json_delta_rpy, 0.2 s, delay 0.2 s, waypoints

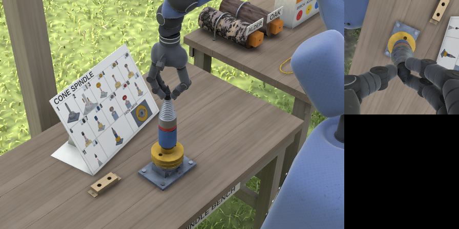R 650 -94 337, 1 0 -100, 94 33 1, 11, tips 0 -18 176, 15 15 177, -15 16 177. Base. Camera -255 856 1297, 53 -57 -62, -73 -69 1

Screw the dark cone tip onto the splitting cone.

{"arm": {"position": {"x": 0.0, "y": -1.0, "z": -1.6}, "rotation": {"roll": -0.1, "pitch": -0.1, "yaw": -0.5}, "grip": 0.19, "thumb": {"thumb_x": 0.0, "thumb_y": -7.9, "thumb_z": 0.0}, "index": {"index_x": 0.0, "index_y": 11.9, "index_z": 1.1}, "middle": {"middle_x": 0.0, "middle_y": 8.9, "middle_z": 0.0}}}
